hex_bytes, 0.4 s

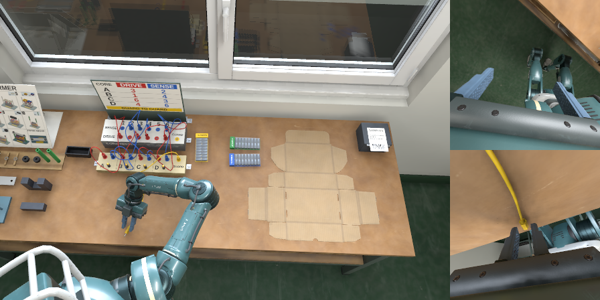R -369 1409 364, -25 74 -62, 93 1 -37, 23. L -712 1080 109, 0 100 0, 94 0 34, 110. Base. Camera 2196, 1 89 45, 100 -1 0

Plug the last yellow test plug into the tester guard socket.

83080C88880A7FE80FCB7800800800800800800000800800800
